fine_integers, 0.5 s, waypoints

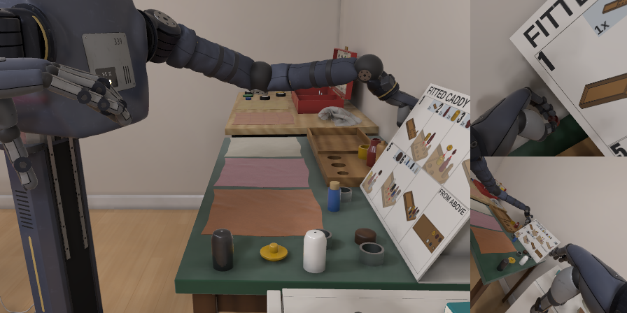R 359 -341 1032, 29 41 -87, 50 71 50, 96, tips 15 -12 123, 21 106 124, 4 106 125, -13 107 122, -28 104 102. L 676 483 863, 11 4 -99, -92 -37 -11, 8, tips 15 -34 125, 24 -57 126, 6 -58 126, -10 -42 58, -22 -41 52. Base. Camera 715 -664 1150, -42 86 -29, 90 43 -3
35908,-34141,103165,8663,27612,7354,9600,1496,-1205,12306,2108,10566,12423,398,10634,12532,-1252,10670,12162,-2812,10437,10222,67559,48334,86272,-25195,17120,-967,777,1532,-3442,12451,2352,-5683,12573,583,-5756,12553,-1003,-4187,5768,-2179,-4072,5220,0,0,0

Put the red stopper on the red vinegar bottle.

35905,-34145,103165,8664,27611,7354,9600,1492,-1200,12307,2112,10562,12425,393,10631,12533,-1256,10666,12164,-2815,10434,10224,63934,48498,90363,-25205,17125,-949,0,1621,-4216,12216,2296,-5455,12481,595,-5423,12439,-1051,-4142,5836,-2111,-4087,5290,1,1,-3
